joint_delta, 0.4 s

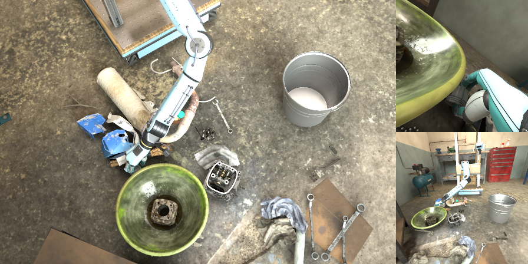R joints -9 114 -61 72 63 6 52, 854 -490 44, 10 -27 -96, 10 -96 28, 25, tips 16 25 124, 23 65 124, 6 66 124, -10 40 60, -21 40 54. Torso joints 153. Camera 1503 -501 1799, -34 17 -92, 54 84 -4

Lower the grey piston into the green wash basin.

R502481515514494488485485t501518495i500493499m499492497r500501497l500501497
